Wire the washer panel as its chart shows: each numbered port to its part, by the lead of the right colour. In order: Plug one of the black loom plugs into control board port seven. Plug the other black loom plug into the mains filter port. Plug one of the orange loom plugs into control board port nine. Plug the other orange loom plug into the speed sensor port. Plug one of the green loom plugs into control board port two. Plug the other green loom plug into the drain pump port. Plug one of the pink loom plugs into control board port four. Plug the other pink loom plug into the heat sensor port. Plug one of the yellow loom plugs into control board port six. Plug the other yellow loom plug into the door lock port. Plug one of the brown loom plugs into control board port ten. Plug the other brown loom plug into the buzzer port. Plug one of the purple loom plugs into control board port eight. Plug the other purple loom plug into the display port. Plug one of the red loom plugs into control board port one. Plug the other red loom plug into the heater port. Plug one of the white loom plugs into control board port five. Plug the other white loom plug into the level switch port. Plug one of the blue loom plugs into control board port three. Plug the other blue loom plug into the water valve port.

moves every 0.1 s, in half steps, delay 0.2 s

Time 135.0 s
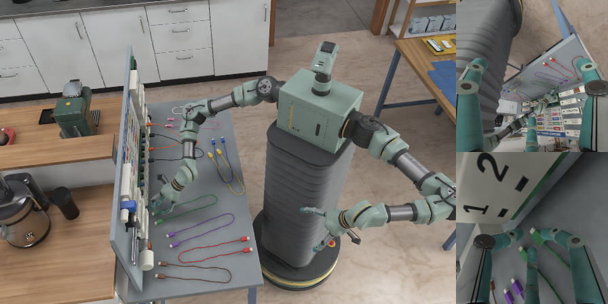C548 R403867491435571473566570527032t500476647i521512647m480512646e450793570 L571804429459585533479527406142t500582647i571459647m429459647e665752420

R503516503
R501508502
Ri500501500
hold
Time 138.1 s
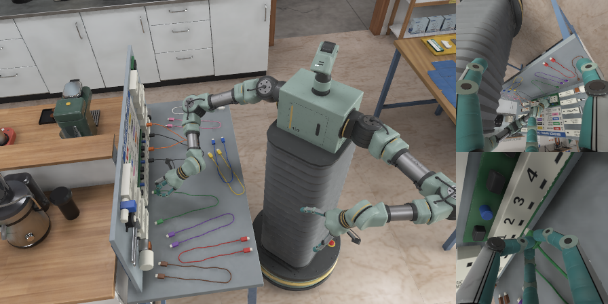C548 R405852507423562488562578509005t500496640i514502645m486503645e449789579 L571804429459585533479527406142t500582647i571459647m429459647e665752420

R502496501t500507496m535490473
hold
hold
R494496500499500498500t500506497i464490472
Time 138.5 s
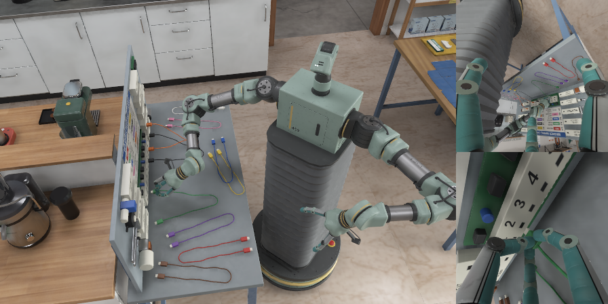C548 R405852507422562489561578509005t500496640i514503645m487503645e449789579 L571804429459585533479527406142t500582647i571459647m429459647e665752420

R485496498
R481496499m536490472
R483496499
R485496498t500505497i464490471
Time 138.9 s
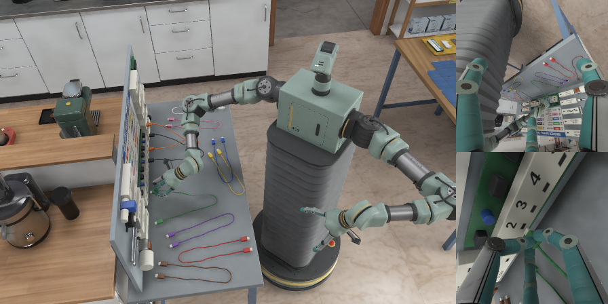C548 R402852506423563489562578509005t500496640i514503645m487503645e449789579 L571804429459585533479527406142t500582647i571459647m429459647e665752420

R485496498
R485498500t500505498
R487498500i464490472
R487498500t500504499i465490473m535490473
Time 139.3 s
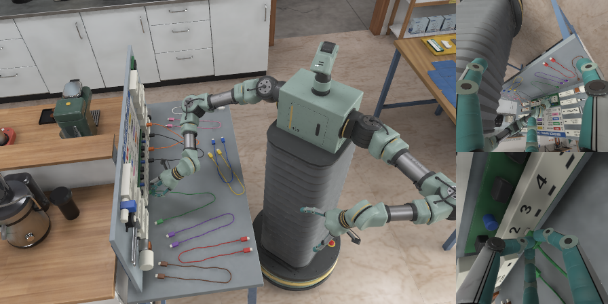C548 R400852506423563488562578509005t500497640i514503645m487503645e449788578 L571804429459585533479527406142t500582647i571459647m429459647e665752420

R490498501
hold
Rt500503498m536490472
hold
hold
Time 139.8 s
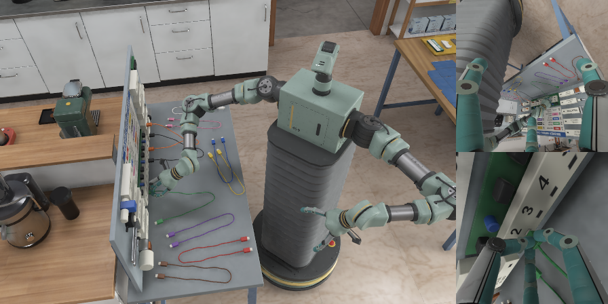C548 R399852506423563488562578509005t500497640i514503645m487503645e449788578 L571804429459585534479527406142t500582647i571459647m429459647e665752420

R487498500t500503499i464491472m535491473
R481498499
R477498499t500502500
R477498499
R477500501m536490472
